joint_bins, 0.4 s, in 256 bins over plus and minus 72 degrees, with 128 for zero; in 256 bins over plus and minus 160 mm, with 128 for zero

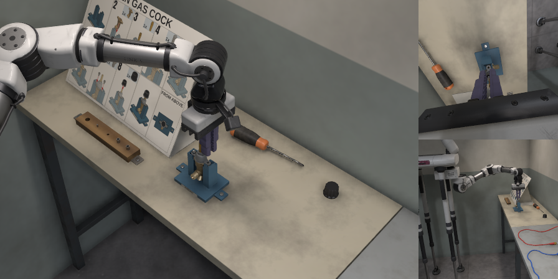R joints -35 109 91 93 -109 -88 -148, 760 -120 129, 0 0 -100, -100 0 0, 8. Torso joints 552. Base. Camera 106 -751 1025, 52 50 -69, 69 -72 -1

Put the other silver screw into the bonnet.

128 125 130 130 131 131 127 15 128 128 128 128
